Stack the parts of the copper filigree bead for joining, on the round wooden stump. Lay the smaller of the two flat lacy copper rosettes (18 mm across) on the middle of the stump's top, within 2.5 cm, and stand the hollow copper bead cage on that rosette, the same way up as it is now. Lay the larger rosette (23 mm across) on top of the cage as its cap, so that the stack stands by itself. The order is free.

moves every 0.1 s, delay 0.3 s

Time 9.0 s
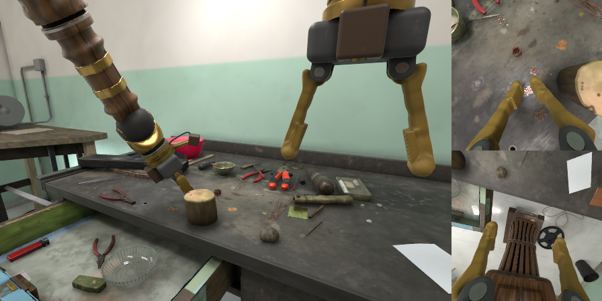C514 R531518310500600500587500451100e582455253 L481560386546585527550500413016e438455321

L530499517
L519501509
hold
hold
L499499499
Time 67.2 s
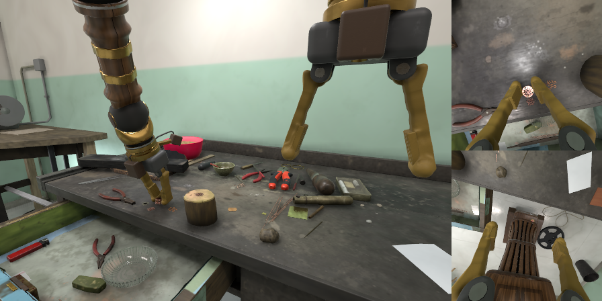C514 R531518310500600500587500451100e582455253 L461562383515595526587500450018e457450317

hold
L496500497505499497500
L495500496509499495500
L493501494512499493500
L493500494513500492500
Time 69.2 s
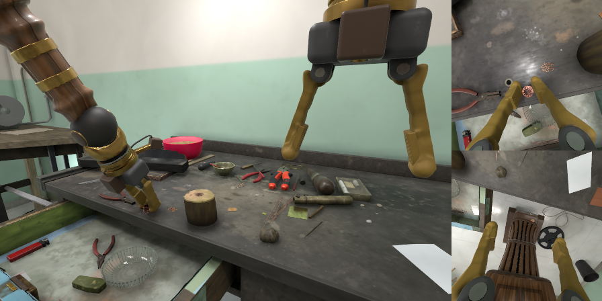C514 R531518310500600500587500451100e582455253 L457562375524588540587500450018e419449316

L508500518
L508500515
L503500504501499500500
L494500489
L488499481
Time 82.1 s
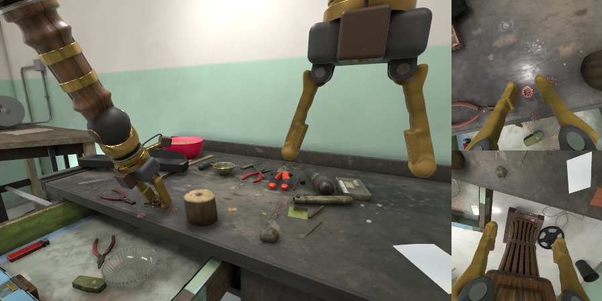C514 R532518310500600500587500451100e582455253 L460563381524588540587500450033e428450318

L496488495508522511500
L495488493508522511500
L494488491508522511500
L493490490508521511500
L493491489508522511500
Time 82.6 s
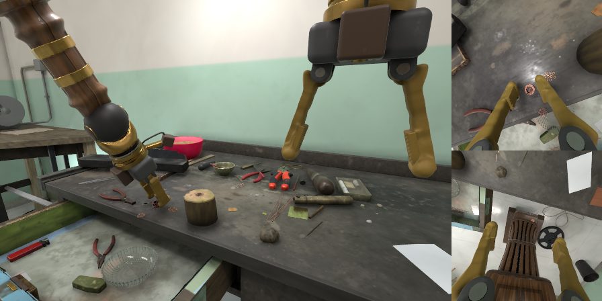C514 R532518310500600500587500451100e582455253 L460559381524587543570516430033e425447316

L493492489508522511500
L493494488509522511500
L493495487509522511500
L493497487508521511500
L492497487508521511500
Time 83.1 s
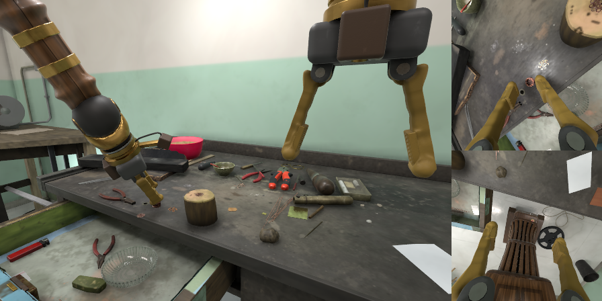C514 R532518310500600500587500451100e582455253 L458556377524586545542533416033e420444313

L492499487508522511500e499506503
L492500487508522511500e497507503
L493501488508522511500
L493503487508522511500
L493505488509522511500
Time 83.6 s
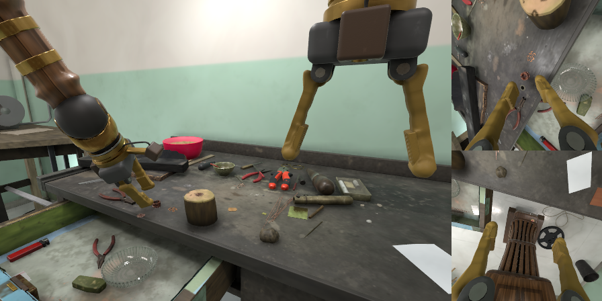C514 R532518310500600500587500451100e582455253 L456555373525584548514546412033e415444311

L493507489509522511500
L495507493508522511500
L497506495508520511500
L498504497505515508500
hold
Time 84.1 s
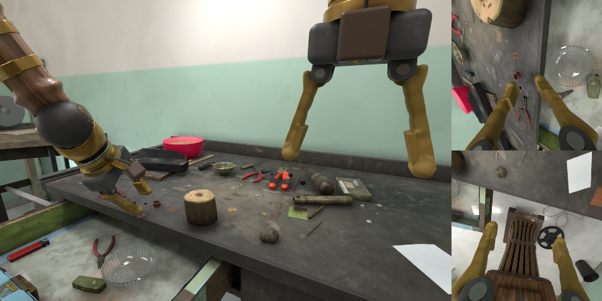C514 R531518310500600500587500451100e582455253 L454557369527583549480555419033e410445310

hold
L498499499501501500500
hold
hold
hold
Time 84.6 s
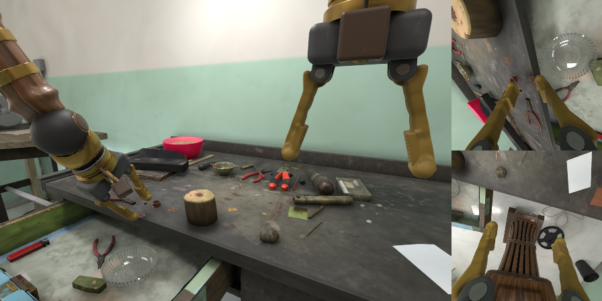C514 R532518310500600500587500451100e582455253 L453559368528582549459557429033e410447311

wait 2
L499498499
L498497499
hold
L498498499
hold
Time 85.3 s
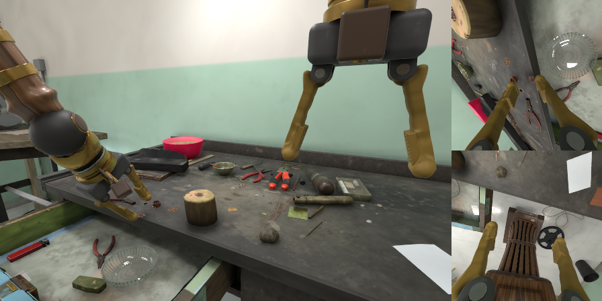C514 R532518310500600500587500451100e582455253 L453559368529582550459558429033e409447311

hold
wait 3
L497505496504500498480
L496512495508500496500
L496518494510500494500
L496518497510500494500
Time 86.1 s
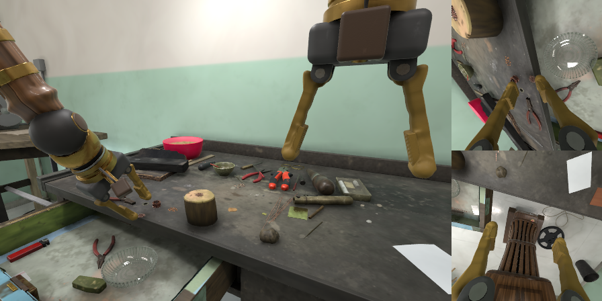C514 R532518310500600500587500451100e582455253 L453559368529581550459558430032e409447311

L499513501
L501506505503500499500
L502502505495500503500
L502500503487500508500
L501499502481500511500
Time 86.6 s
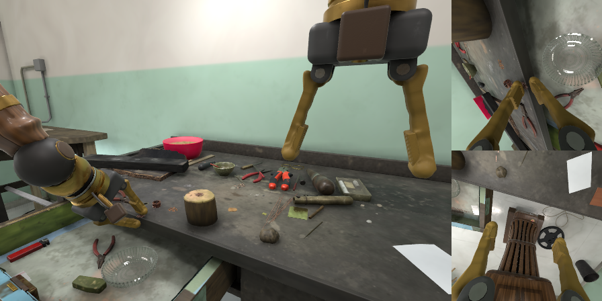C514 R531518310500600500587500451100e582455253 L453565367534574558463567436013e400459310

L500499501478500513500
L499499499478499513500
L498498498479499513500
L498497497480499512500
L498497497481500512500
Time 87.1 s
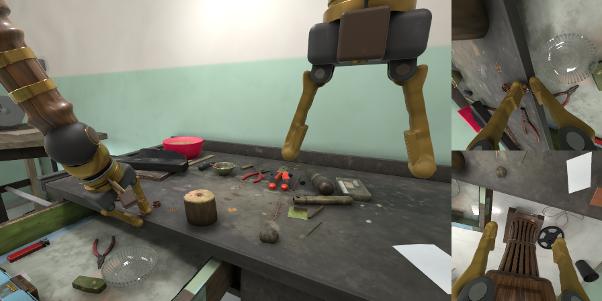C514 R532518310500600500587500451100e582455253 L454566369523589540456546423013e420448315

L498497497481500511500e563512507
L498497498482500511500
L499497499487500508500
hold
hold
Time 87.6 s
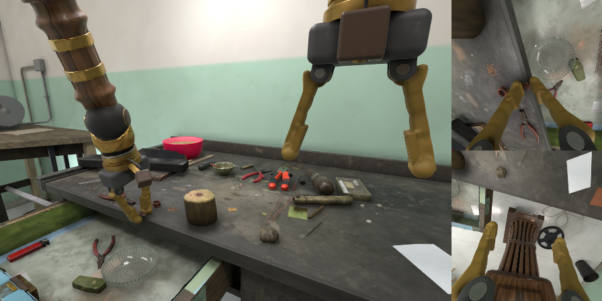C514 R532518310500600500587500451100e582455253 L453565368508599514451516414013e443445317

L499499499
hold
L499499499500500500497
hold
hold
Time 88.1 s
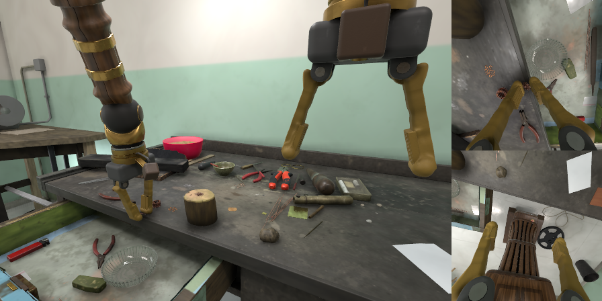C514 R532518310500600500587500451100e582455253 L454564368504600507450509414013e448446317

L499498499496500502500
L500498500493500504500
L501498502493500504500
L502498503495500503500
L501498502
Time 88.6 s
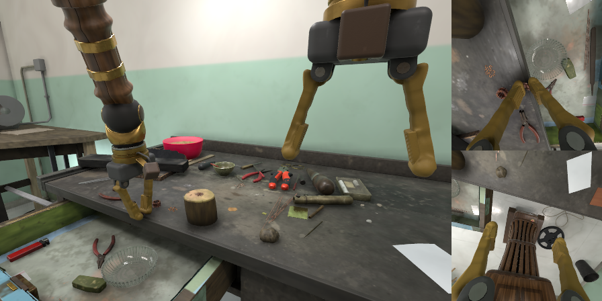C514 R531518310500600500587500451100e582455253 L454564368503600504450505413009e449447317

hold
hold
hold
L499499499501500500491
hold
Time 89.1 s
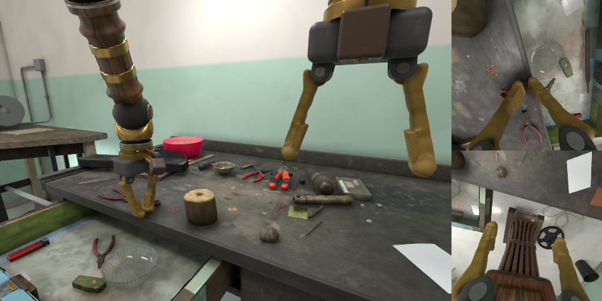C514 R532518310500600500587500451100e582455253 L454564370500600499450500413009e452449318

hold
L499499499500500500500
hold
hold
hold
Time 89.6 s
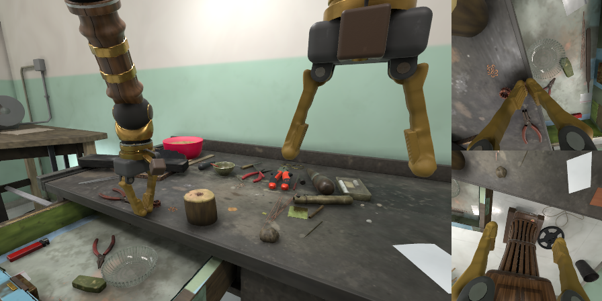C514 R531518310500600500587500451100e582455253 L454564370500600500450500413000e452449318

L499497498500492500500
L499495498500484500500
L500492499500478499500
L500490499501475499500
L500489500501474499500
L500489500500474500500
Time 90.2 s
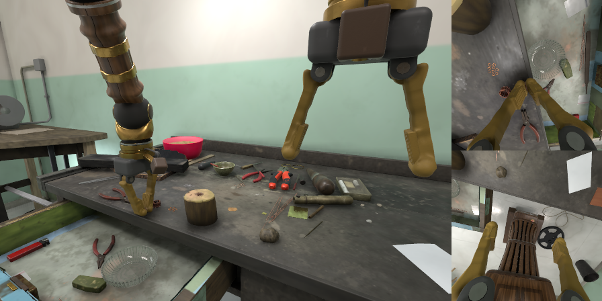C514 R532518310500600500587500451100e582455253 L454563370500600500459500409000e453449318

L500489500500474500500
L501489501500474500500
L501489501500474499500
L501489502500474499500
L502489503500475499500
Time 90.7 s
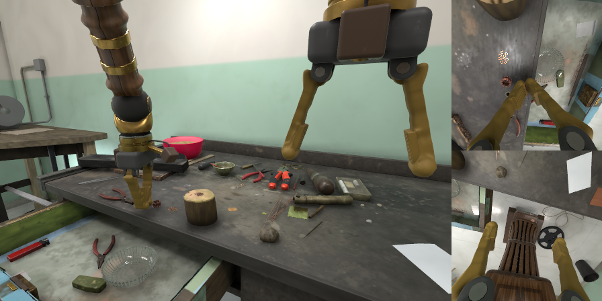C514 R531518310500600500587500451100e582455253 L455559370501600500493500400000e456447316

L503490504500475499500e519515502
L504491504500475500500e519516502
L504492505500474500500e519518503
L504493506501474500500e516519504
L504494506501474499500e515520504
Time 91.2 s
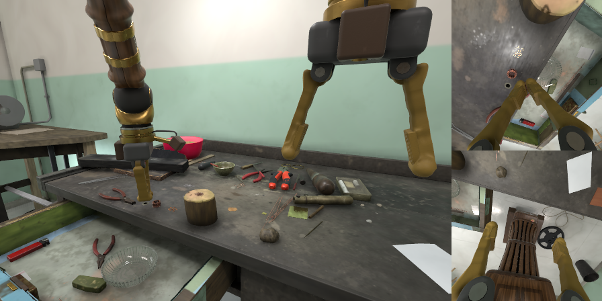C514 R532518310500600500587500451100e582455253 L456555372502600501528500404000e460446315

L505495506501474499500
L505495507500474499500
L505496507500474499500
L504497507500474499500
L504498506501474499500
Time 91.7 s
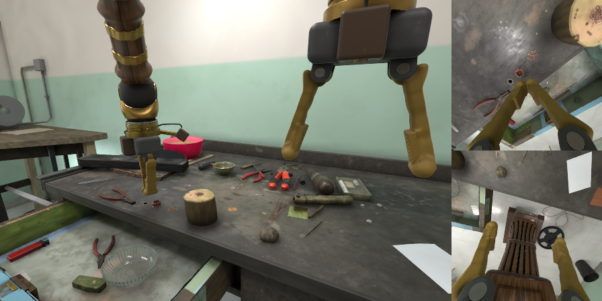C514 R531518310500600500587500451100e582455253 L458553375502600502560500420000e465448314

L503499504501476499500
L502499502501483500500
L500499500500490500500
hold
hold
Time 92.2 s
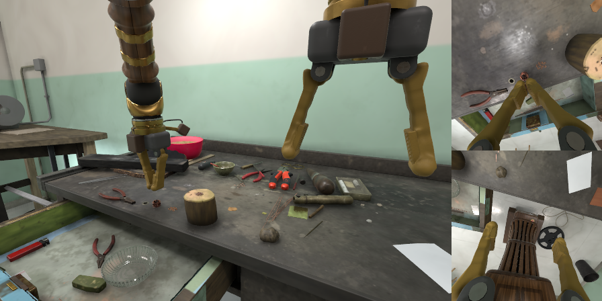C514 R532517310500600500587500451100e582455253 L460552378502600503584500445000e468450314

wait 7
L500500498
hold
hold
L499505498496502494500
L499510497492505488500
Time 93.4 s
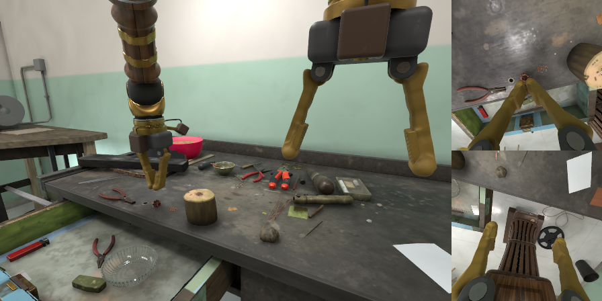C514 R531518310500600500587500451100e582455253 L460552378502600503587500450000e469451314

L498514497489506482500
L497514497489507481500
L498512497492505485500
L498510498
L499508498
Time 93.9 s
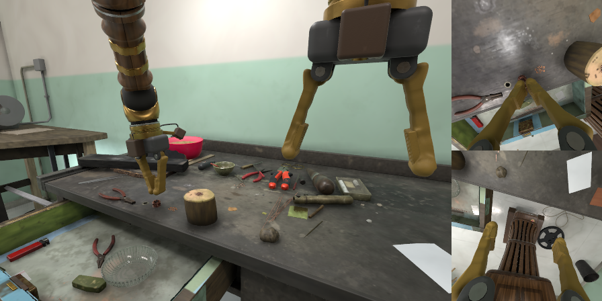C514 R531518310500600500587500451100e582455253 L460556378514599494583485447000e462454317

L499506498
hold
hold
hold
hold
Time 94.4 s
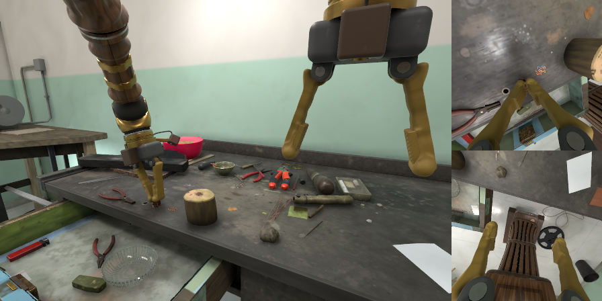C514 R532517310500600500587500451100e582455253 L460560378523596488579474445000e454460322

hold
hold
hold
hold
L499498498
hold
L499498498500500500509
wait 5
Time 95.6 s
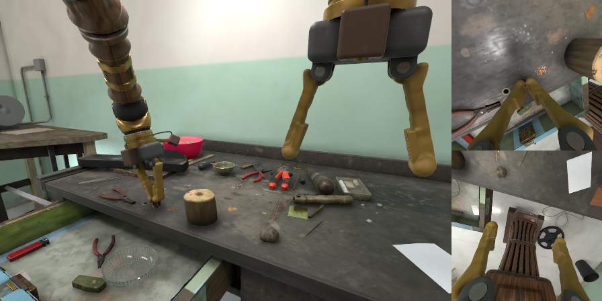C514 R531518310500600500587500451100e582455253 L460560378523596488579474445002e454461322

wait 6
L499498497500500500490
hold
hold
hold
L500499498501500500510
hold
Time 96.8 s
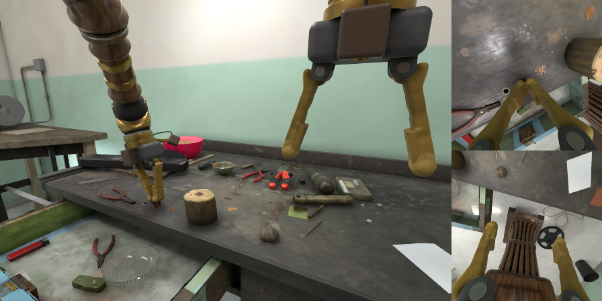C514 R532518310500600500587500451100e582455253 L460560378523596487579474445000e454460322

hold
hold
hold
L499500498500500500493
hold
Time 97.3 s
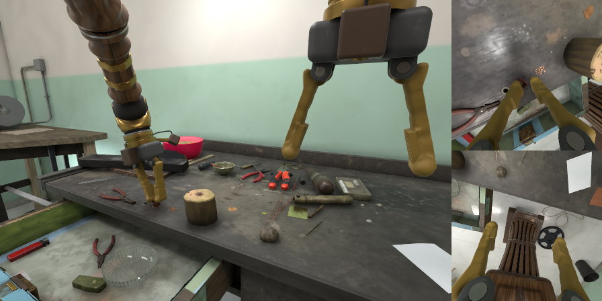C514 R531518310500600500587500451100e582455253 L460560378523597488579474445016e454460321

hold
hold
hold
hold
hold
